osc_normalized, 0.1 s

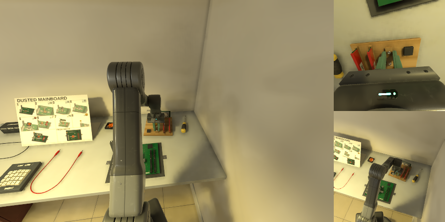R 531 -300 35, 0 0 -100, 48 88 0, 16. Base. Camera -90 -43 651, 72 -39 -57, -48 -88 0

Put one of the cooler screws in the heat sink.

[0.000, 0.000, 0.000, 0.000, 0.000, 0.000, 1.00, 0.000, 0.000, 0.000]
